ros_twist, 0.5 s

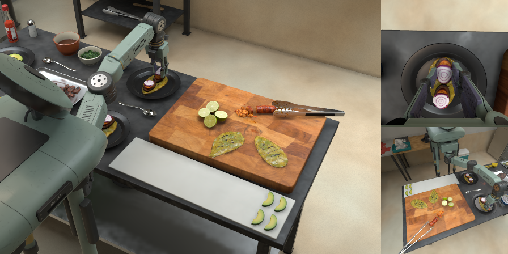R 938 116 54, 13 2 -99, 3 -100 -1, 32. Base. Camera -512 -810 1228, 67 36 -66, 48 -88 1

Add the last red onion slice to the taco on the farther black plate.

twist: {linear: {x: 0.000, y: 0.000, z: -0.006}, angular: {x: 0.00, y: 0.01, z: 0.00}}
gripper: {position: 0.032}
cmd_vel: {linear: {x: 0.000, y: 0.000}, angular: {z: 0.000}}
